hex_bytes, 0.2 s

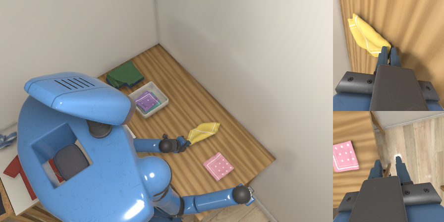R 327 1419 373, 29 92 24, 58 3 -82, 34. L 53 1542 712, 55 74 39, -59 67 -45, 9. Base. Camera 2378, -4 85 52, 100 5 0

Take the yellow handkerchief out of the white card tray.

800800800800800800A42800800800800800800AD1800800800
